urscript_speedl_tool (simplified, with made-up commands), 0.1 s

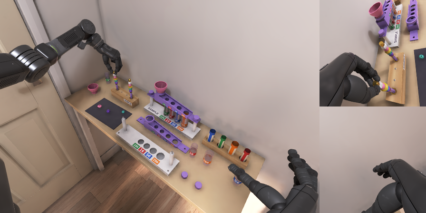R 212 323 186, -4 29 96, 96 -24 11, 96, tips 15 -12 123, 21 106 124, 4 106 125, -13 107 122, -28 104 102. L -225 499 796, 0 100 0, -100 0 9, 3, tips 15 -37 124, 24 -57 126, 6 -54 125, -10 -43 56, -22 -41 51. Base. Camera 659, 1 68 73, 100 -2 0

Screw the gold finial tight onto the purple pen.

right: speedl(in_tool([0.000, 0.000, 0.000, 0.00, 0.00, 0.00]), a=5)
right: rq_move(0)
right: set_thumb([0.000, 0.000, 0.000])
right: set_index([0.000, 0.000, 0.000])
right: set_middle([0.000, 0.000, 0.000])
right: set_ring([0.000, 0.000, 0.000])
right: set_little([0.000, 0.000, 0.000])
left: speedl(in_tool([0.000, 0.000, 0.000, 0.00, 0.01, -0.09]), a=5)
left: rq_move(255)
left: set_thumb([0.003, 0.030, 0.010])
left: set_index([0.004, -0.022, 0.005])
left: set_middle([0.001, -0.011, 0.005])
left: set_ring([0.000, 0.000, 0.000])
left: set_little([0.000, 0.000, 0.000])
set_base([0.000, 0.000, 0.00])
